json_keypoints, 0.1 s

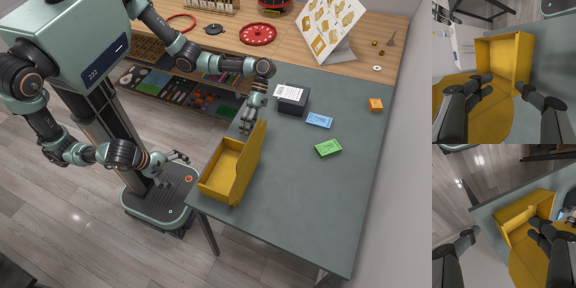R 410 -163 957, 39 37 -84, 21 85 48, 81, tips 0 -50 146, 12 49 147, -12 49 146. L 565 99 948, -3 -74 -67, 3 67 -74, 38, tips 0 28 145, 12 -27 147, -12 -27 147. Base. Camera 811 -500 1764, -33 49 -81, 90 41 -11
{"right": {"points": [362.4, -207.3, 1057.9, 398.9, -205.8, 932.8, 420.1, -119.2, 981.2], "thumb": [0.0, -49.8, 145.7], "index": [11.5, 48.9, 146.7], "middle": [-11.5, 48.7, 146.3]}, "left": {"points": [569.5, 188.0, 1028.3, 566.3, 118.2, 926.6, 564.4, 79.6, 969.5], "thumb": [0.0, 27.9, 145.2], "index": [11.5, -26.9, 146.8], "middle": [-11.5, -26.9, 146.9]}, "base": [0.0, 0.0, 0.000]}

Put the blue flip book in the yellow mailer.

{"right": {"points": [363.0, -207.3, 1057.6, 399.4, -206.0, 932.4, 420.8, -119.0, 981.0], "thumb": [0.0, -50.0, 145.7], "index": [11.5, 49.3, 146.6], "middle": [-11.5, 49.0, 146.2]}, "left": {"points": [569.7, 188.0, 1028.3, 566.5, 118.2, 926.5, 564.6, 79.5, 969.5], "thumb": [0.0, 28.0, 145.2], "index": [11.5, -26.6, 146.9], "middle": [-11.5, -26.5, 146.9]}, "base": [0.9, 0.5, 0.003]}
